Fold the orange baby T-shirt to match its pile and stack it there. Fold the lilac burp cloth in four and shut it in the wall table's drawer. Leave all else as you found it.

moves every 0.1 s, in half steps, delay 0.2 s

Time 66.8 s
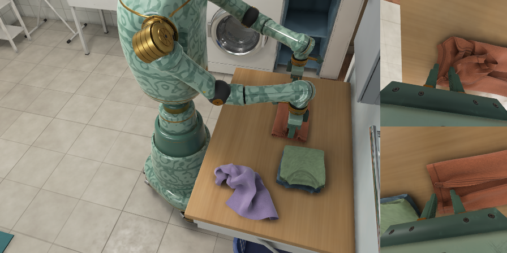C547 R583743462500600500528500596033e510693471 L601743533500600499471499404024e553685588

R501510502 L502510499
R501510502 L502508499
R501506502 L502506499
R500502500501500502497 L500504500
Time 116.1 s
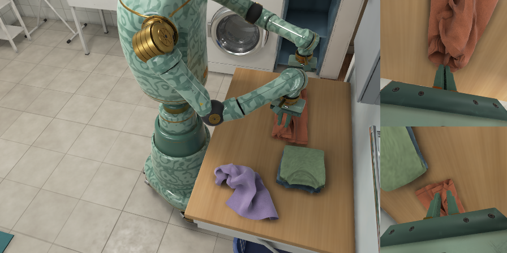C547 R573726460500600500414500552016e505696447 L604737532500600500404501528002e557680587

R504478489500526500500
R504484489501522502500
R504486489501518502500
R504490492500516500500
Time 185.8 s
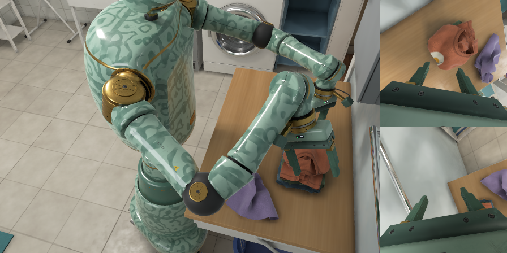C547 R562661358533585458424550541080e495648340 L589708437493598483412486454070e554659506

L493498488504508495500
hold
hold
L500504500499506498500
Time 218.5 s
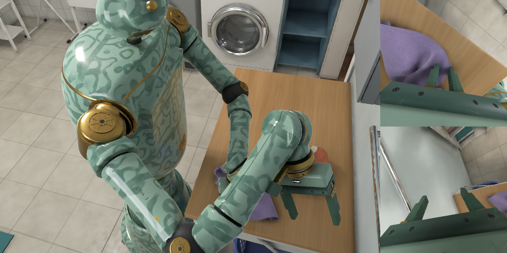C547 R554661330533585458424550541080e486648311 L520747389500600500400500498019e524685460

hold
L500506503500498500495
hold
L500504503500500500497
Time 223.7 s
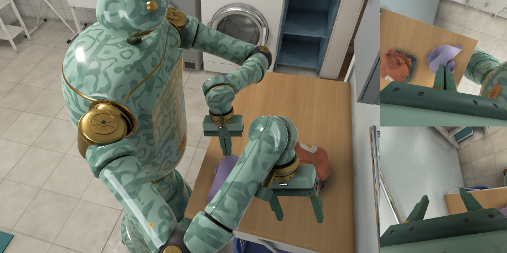C547 R546667334533587464414544528071e482653309 L514697404512597480403516520002e544662475

R466530521499478511500 L501506514496506501500
R466534524500476513494 L501508514497506500500
R464536528500474513500 L502510516497506500500
R462538529501474514497 L504510515496506501500
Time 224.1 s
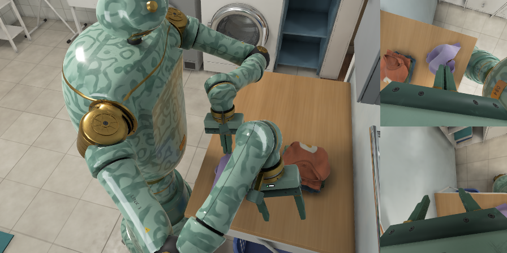C547 R540674338531590468408537513065e478657307 L515698407510597476404516524002e543666480

R461540531501472514500 L502510516496506501500
R459542532499470516496 L503512518496506501500e486528531
R459544535499470516500 L502512519496508501500e483530533
R459546535499470516496 L503512518496508501500
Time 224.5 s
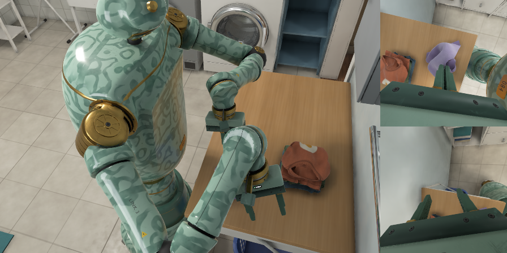C547 R531683344528592474404527493058e474662307 L516701410508596473405516528002e541671486

R458548537501468514500 L502514516496508501500
R461548538503468513496 L502516516496508501500
R462548539504468512500 L501516517496508501500
R462548539504466512497 L501516517493506501500
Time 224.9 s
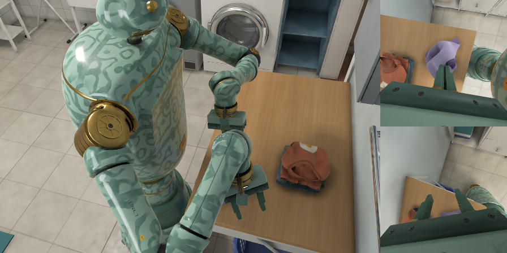C547 R523693352523595480406517471050e470670309 L516704414506595470407516533002e537676494

R463548541506468511500 L502516516493506501500
R466548541507468509496 L502516516494508499500
R469546542506470508500 L501516514494508499500
R471544540505470509500 L498518514496506501500
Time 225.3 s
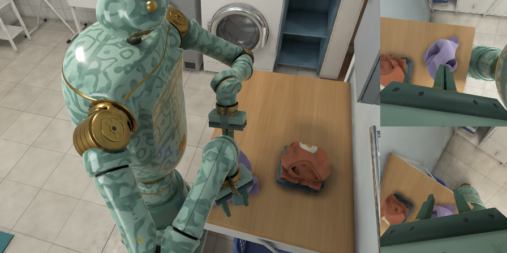C547 R516703360520597489414511450043e465679313 L517707417504594465409517537002e533680501

R472542539505472509500 L500518513496506501500
R475540537503476508495 L501516512494506499500
R478538537505476506500 L499516511494506499500e474516528
R480536536505478506500 L499514511496504501500e474514525
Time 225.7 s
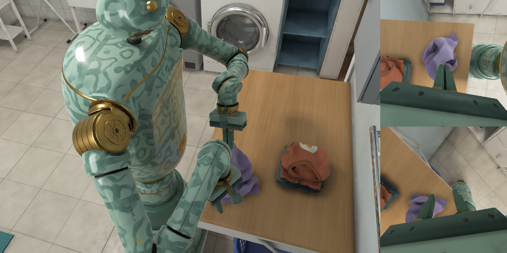C547 R510713369515599495426508434038e461686318 L517711420501592462411518541002e528684508

R480534533505480506500e482530526 L500514510496504501500e480510523
R482532532504480505496e482534529 L500514510496504501500e484508522
R485530529504482505500e482532532 L499512508497504500500e485506519
R486528528502482506500e483528531 L499512508497504500500
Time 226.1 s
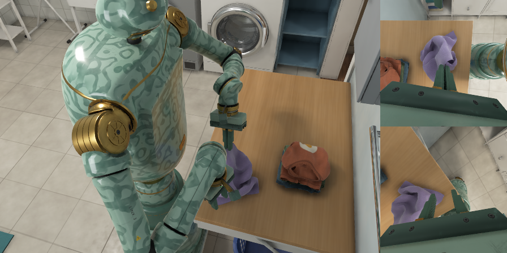C547 R506720376511599500437507423034e457693323 L517714422499591459412519543002e524686513

R485526527504482505500 L498512507497504500500
R486524524502484503500 L499510506497504500500
R492514516501492502500 L501506504
R496506505500498500497
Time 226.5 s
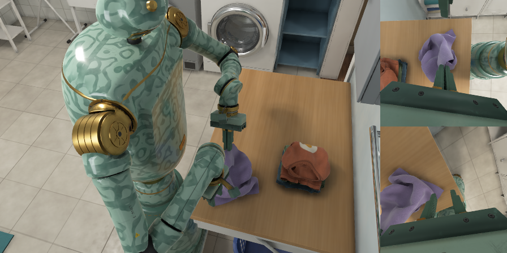C547 R503726381507600503447507416034e454697328 L516717423498590457413520546002e521687516

R498500501500500500497
hold
hold
hold
R500506500 L501500504
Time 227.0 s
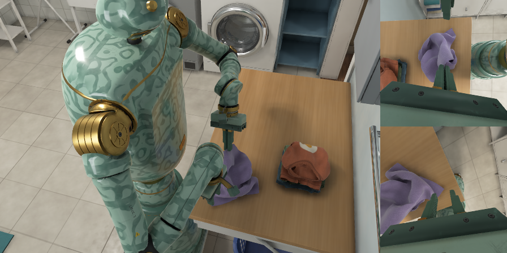C547 R503727382507600503448506415031e454698329 L517717424498590457413520546002e521687517

R500514503500500503500 L501500507498502501500
R498522504498502504500 L501500512497502500500
R498526507498502504500 L504500515497502500500
R496530508498502504500e484518525 L505500516497502500500
R495530506498502504500e484520528 L504500515497502500500
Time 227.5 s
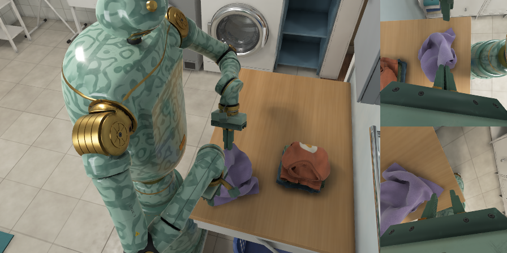C547 R503731383505600503447505415031e453699331 L517717425498590456414521546002e520686520

R496530505498502504500e489514521 L504502515497502500500
R499528506497502502500 L504502515497502500500
R498524507497502502500 L503500513
R496516505 L500500510498502501500
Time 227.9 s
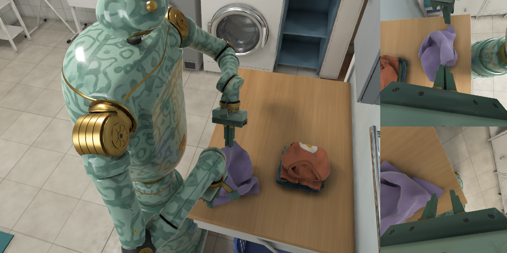C547 R502737384501600501446502416031e450703336 L518718429497589454414522547002e518684525

R498508501500500503500
L501500502
R500500500500500500500
hold
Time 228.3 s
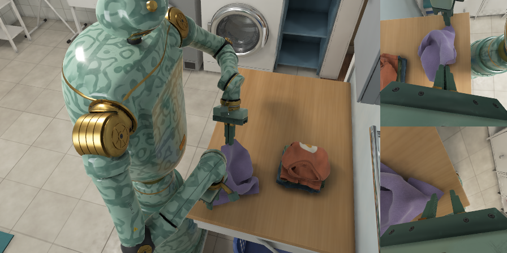C547 R502740385499600500445500416031e450703337 L518718430496588454415522548002e517684527

hold
hold
hold
R501502504500502500500
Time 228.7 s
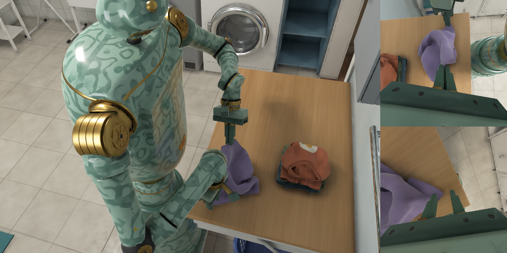C547 R502740385500600500445500416031e450703337 L518718430496588454415522548002e517683527

R503504510
R507506515500502500500
R508508517499504498500
R508510519499504498500
R508512519502504499500
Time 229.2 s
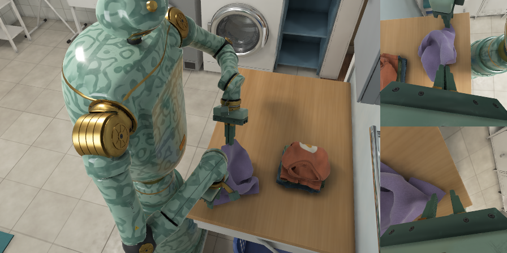C547 R503741387500600500444500417031e451704340 L518718430496588454415522548002e517683527

R509514518502504499500
R507514515
R507512512500502500500
R506508511500502500500
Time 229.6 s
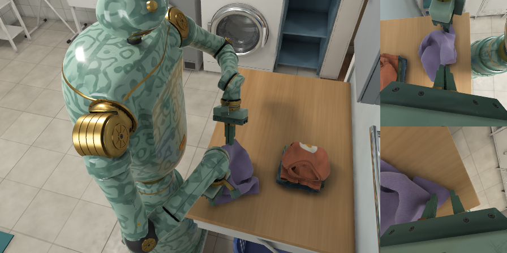C547 R505744391500600500441500419031e451706345 L518718430496588454415522548002e517684526

R504504505
hold
hold
hold
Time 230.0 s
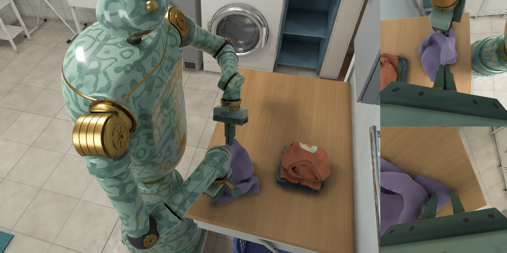C547 R506746393500600500441500420031e451707346 L518718430496588454415522548002e517684526

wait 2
R498502501
R498504501
R500506500
R500506500500500500495
R500506500
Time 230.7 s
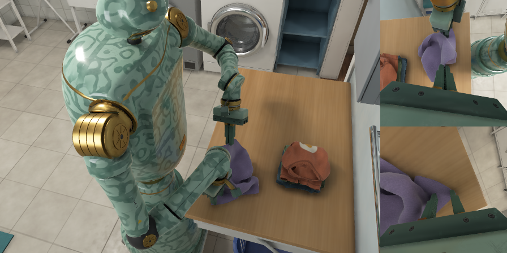C547 R506746393500600500441500420031e451707347 L518718430496588454415521548002e517683527

hold
hold
R500506500500500500496
R500504500
hold
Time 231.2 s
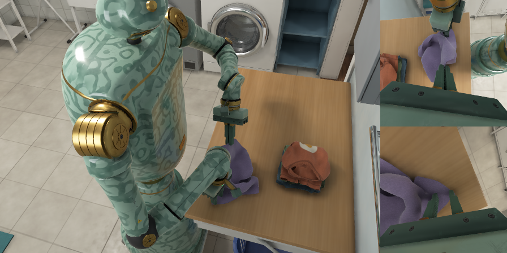C547 R506746393500600500441500420023e451707347 L518718430496588454415522548002e517683526

hold
R499504498500500500495
hold
hold
hold
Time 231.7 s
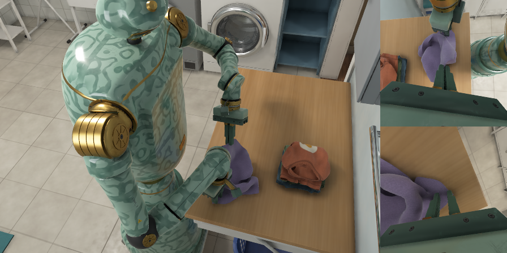C547 R506746393500600500440500420018e451707347 L518718430496588454415522548002e517684527

R500506500500500500497
R500506500500500500497
hold
R498504501
R498504501500500500495
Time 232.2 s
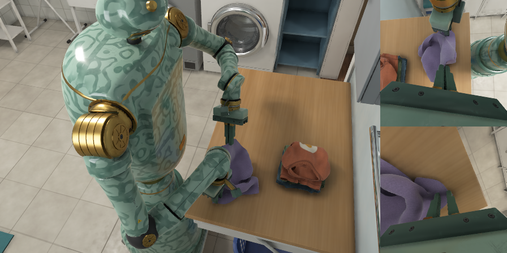C547 R506746393501600500440500420016e451707347 L518718430496588454415522548002e517683526

hold
hold
hold
R500504500500500500497
hold
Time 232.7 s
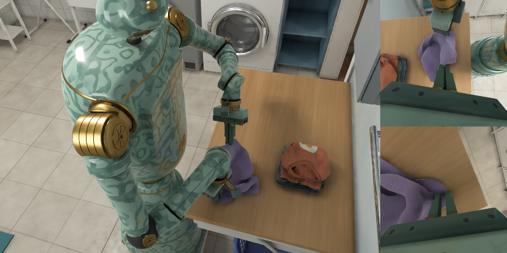C547 R506746393501600500440500420011e451707347 L518718430496588454415522548002e517684526

hold
hold
R499506498500500500497
hold
hold
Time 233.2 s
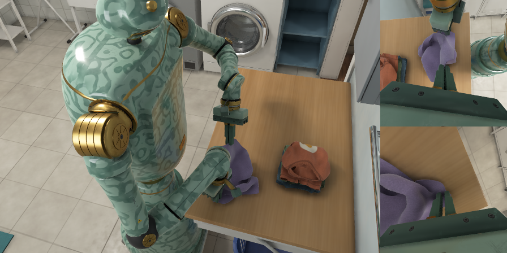C547 R506746393501600500440500420000e451707347 L518718430496588454415522548002e517683527

R498504501
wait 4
R499506498
hold
hold
R500504500
hold
hold
hold
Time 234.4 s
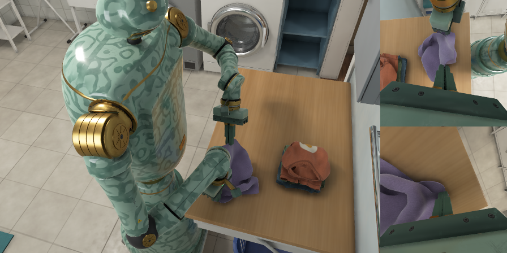C547 R506746393501600500440500420000e451707347 L518718430496588454415522548002e517684527

hold
R497506500
hold
hold
R500504500
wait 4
R497506500
hold
hold
R499504498
hold
hold
R498506501
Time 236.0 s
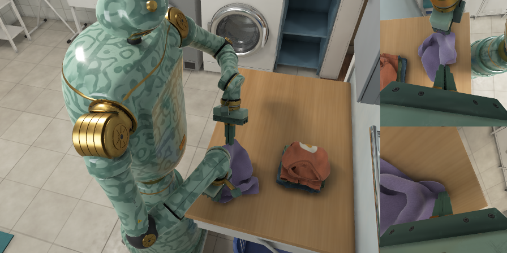C547 R506746393501600500440500420000e451707347 L518718430496588454415522548002e517684527

hold
hold
hold
R499504498
hold
hold
hold
R498506501
hold
hold
hold
R499504498
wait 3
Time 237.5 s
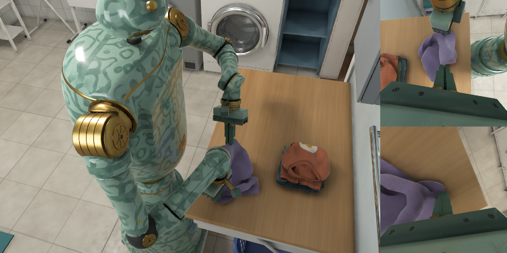C547 R506746393501600500440500420000e451707347 L518718430496588454415522548002e517684527

R498506501
hold
hold
R500504500
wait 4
R498506501
hold
hold
hold
R500500500
hold
hold
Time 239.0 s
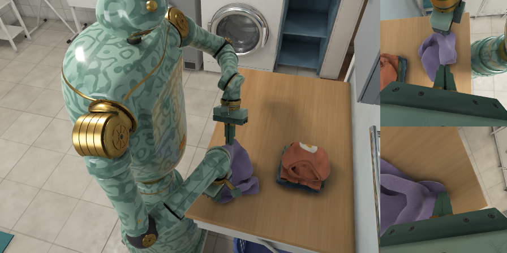C547 R506746393501600500440500420000e451707347 L518718430496588454415522548002e517684526

hold
R500500500500500500509
hold
R500500500500500500509
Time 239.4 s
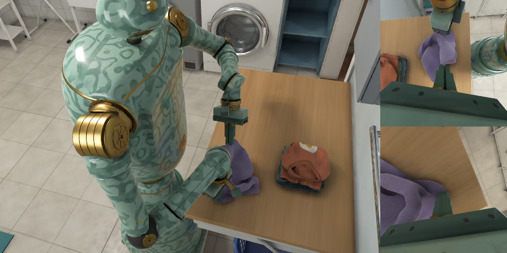C547 R506746393501600500440500420001e451707347 L518718430496588454415522548002e517683527

hold
R500500500500500500509
hold
hold
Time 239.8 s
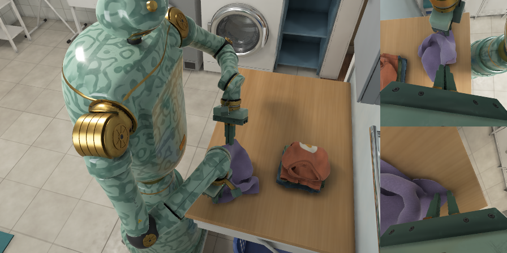C547 R506746393501600500440500420025e451707347 L518718430496588454415522548002e517683527

hold
R498500501500500500508
hold
hold
hold
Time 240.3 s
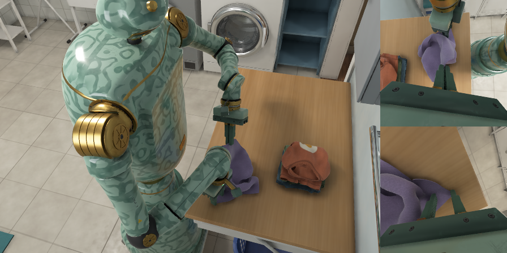C547 R506746393501600500440500420033e451707347 L518718430496588454415522548002e517683527

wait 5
R501498504
R502498506501500502500
R505500506
R506502508
R505502506
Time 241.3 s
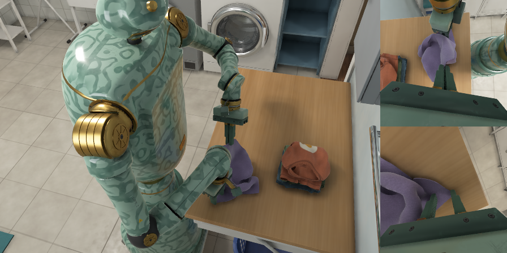C547 R506746394500600500440500420033e452707348 L518718430496588454415522548002e517683527

R502502503
hold
hold
hold
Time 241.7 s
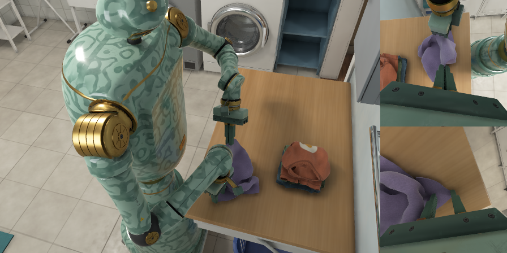C547 R507746395500600500440500420033e453707349 L518718430496588454415522548002e517683526

hold
R500504500
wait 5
R498506497
R495504491500498500500
R493504488
R491504485
R492504486
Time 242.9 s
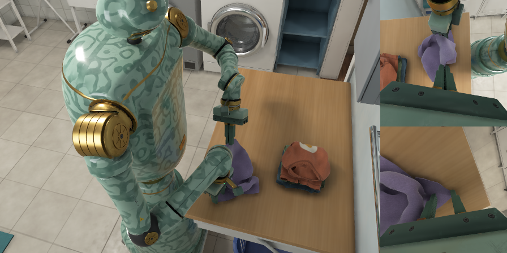C547 R507746394500600500441500419033e452707348 L518718431496588453415522548002e517684527

R493504488
hold
hold
hold
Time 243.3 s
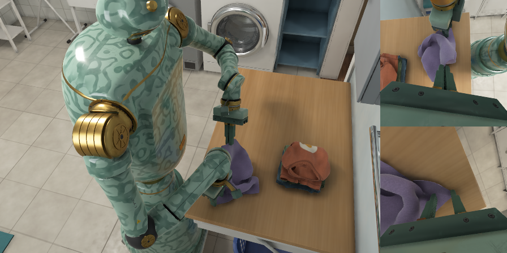C547 R506746392500600500441500419033e450707346 L518718430496588454415522548002e517683527

R498498497500506500500
R498490494500514500500
R498486494500520500500
R499484496498522501500
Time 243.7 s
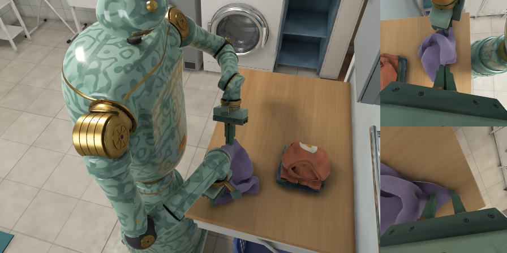C547 R505746391500600501437500422033e450707346 L518718430496588454415521548002e517684527

R500488497498524501500
R503492498500526500500
R503494498500530500500
R502494499499532498500
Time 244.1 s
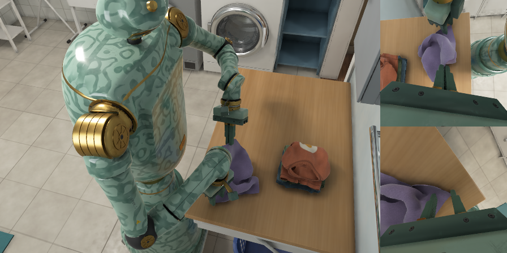C547 R506743390500600500425500434033e450707347 L518718430496588454415522548002e517683526

R503494500499532498500
R502496499500534500500
R502498499498532501500e501502507
R502498499498528501503
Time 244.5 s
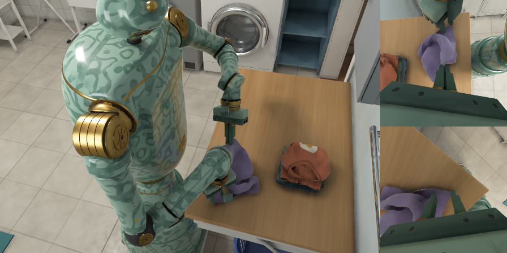C547 R506742390500600500411500454033e449708350 L518718430496588454415522548002e517683527

R504498499500526500500
R503498500500522500500
R502498499500520500500
R502500499500518500500
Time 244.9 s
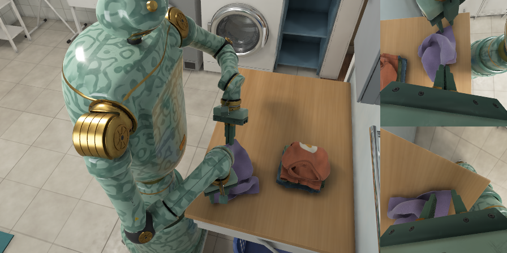C547 R507742390500600500404500472036e449709352 L518718430496588454415521548002e517683526

hold
hold
hold
R502500503500504500500
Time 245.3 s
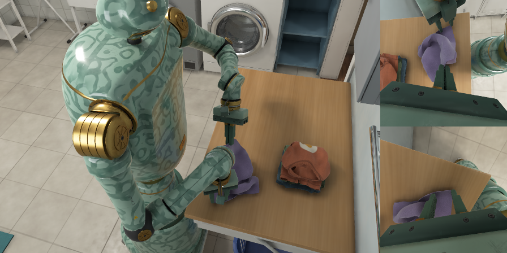C547 R507742390500600500402500480036e448709353 L518718430496588454415522548002e517683526

R505502506500508500500
R505504506500510500500
R506510505499512498500
R505514504499510498500
R503516500500508500500
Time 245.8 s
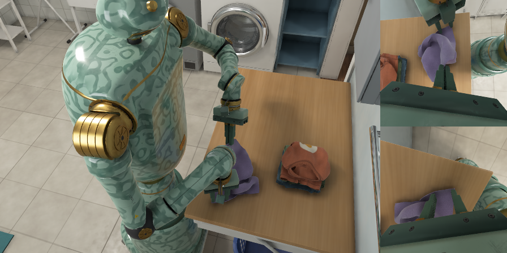C547 R508743391500600500401500486036e448710356 L518718430496588454415522548002e517683526

R500512500
R500504500500500500497
R500500500500500500509
R500500500500500500500
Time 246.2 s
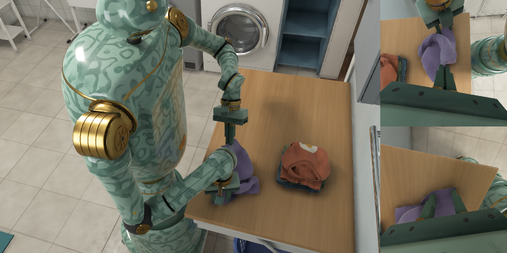C547 R509746391500600500400500490036e446711359 L518718430496588454415522548002e517683526

hold
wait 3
R500502500
R500506500
R498508501
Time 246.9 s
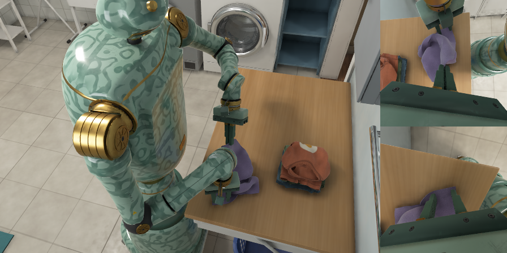C547 R509746391500600500400500490035e446711359 L518718430496588454415522548002e517683527

R497506500
R497508500
hold
hold
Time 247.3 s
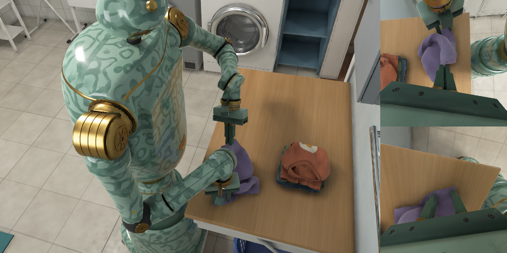C547 R509746391501600500400501490035e445711360 L518718430496588454415522548002e517683527

R498506501500500500494
hold
hold
hold
R497504500500500503496
